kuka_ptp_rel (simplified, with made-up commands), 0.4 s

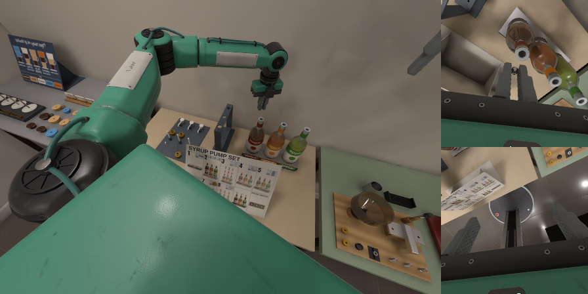R joints 136 33 -102 100 -50 97 -115, 486 -126 710, 0 0 -100, 0 -100 0, 110. L joints 92 37 -97 85 92 -83 94, 666 209 370, -1 -1 -100, 71 -70 1, 10. Torso joints 773. Base. Head 35 54. Camera 116 43 834, 47 33 -82, 57 -82 0

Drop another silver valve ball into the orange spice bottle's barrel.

R: PTP_REL {A1 0.45, A2 -0.34, A3 0.28, A4 -0.88, A5 0.47, A6 0.76, A7 -0.21}
L: PTP_REL {A1 0.40, A2 -12.64, A3 0.92, A4 -11.75, A5 1.54, A6 -1.39, A7 0.84}
L: GRIP(0.3)
SET_torso({t1 -7.5})
